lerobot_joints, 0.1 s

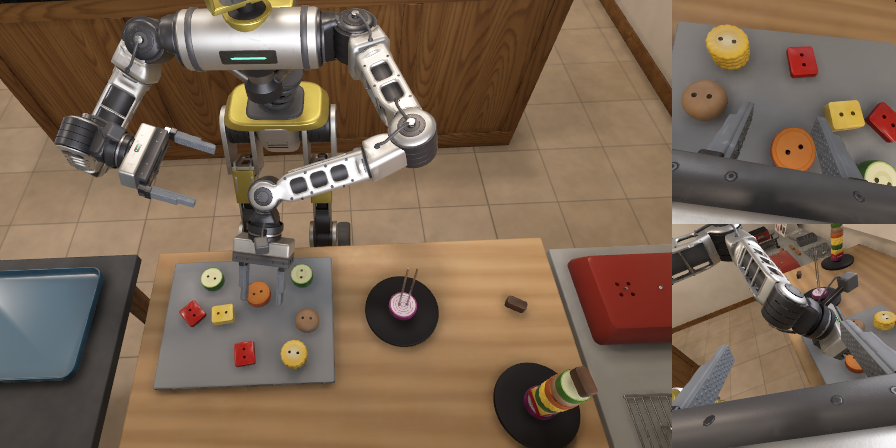R joints 38 36 -14 123 -81 75 -20, 387 -65 1116, 12 93 -34, 99 -14 -4, 110. L joints 88 24 -103 102 -140 68 85, 546 34 926, 69 -10 -72, -14 -99 -1, 61. Torso joints 402. Camera 881 213 1732, -53 -3 -85, -2 100 -3
{"right_j1.pos": 38.1, "right_j2.pos": 35.7, "right_j3.pos": -14.3, "right_j4.pos": 122.9, "right_j5.pos": -80.8, "right_j6.pos": 75.4, "right_j7.pos": -20.2, "right_grip.pos": 100, "left_j1.pos": 87.8, "left_j2.pos": 24.1, "left_j3.pos": -102.6, "left_j4.pos": 102.3, "left_j5.pos": -140.2, "left_j6.pos": 67.7, "left_j7.pos": 84.8, "left_grip.pos": 55, "t1.pos": 402.2}

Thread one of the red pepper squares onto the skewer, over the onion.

{"right_j1.pos": 36.8, "right_j2.pos": 35.7, "right_j3.pos": -14.2, "right_j4.pos": 123.1, "right_j5.pos": -81.0, "right_j6.pos": 75.1, "right_j7.pos": -21.2, "right_grip.pos": 100, "left_j1.pos": 87.0, "left_j2.pos": 19.2, "left_j3.pos": -102.2, "left_j4.pos": 95.8, "left_j5.pos": -136.6, "left_j6.pos": 56.6, "left_j7.pos": 72.2, "left_grip.pos": 52, "t1.pos": 408.7}
